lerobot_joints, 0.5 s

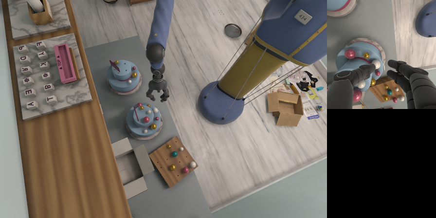R joints 66 63 -77 95 -69 -7 -14, 776 -469 221, 17 18 -97, -66 75 2, 30, tips 0 -27 177, 15 26 178, -15 26 178. Torso joints 934. Base. Camera 1157 -250 1262, -31 -13 -94, -57 82 7
{"j1.pos": 66.3, "j2.pos": 63.1, "j3.pos": -76.6, "j4.pos": 94.5, "j5.pos": -69.2, "j6.pos": -7.1, "j7.pos": -13.8, "grip.pos": 20, "thumb_x.pos": 0.0, "thumb_y.pos": -27.2, "thumb_z.pos": 176.7, "index_x.pos": 15.2, "index_y.pos": 25.6, "index_z.pos": 177.7, "middle_x.pos": -15.2, "middle_y.pos": 25.6, "middle_z.pos": 178.1, "t1.pos": 934.1, "forward.pos": 0.0, "left.pos": 0.0, "turn_left.pos": 0.0}

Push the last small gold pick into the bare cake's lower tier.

{"j1.pos": 66.8, "j2.pos": 51.7, "j3.pos": -78.0, "j4.pos": 89.1, "j5.pos": -69.4, "j6.pos": -10.9, "j7.pos": -7.0, "grip.pos": 20, "thumb_x.pos": 0.0, "thumb_y.pos": -27.3, "thumb_z.pos": 176.7, "index_x.pos": 15.2, "index_y.pos": 25.7, "index_z.pos": 177.6, "middle_x.pos": -15.2, "middle_y.pos": 25.7, "middle_z.pos": 178.0, "t1.pos": 934.4, "forward.pos": 0.1, "left.pos": 0.0, "turn_left.pos": 0.0}
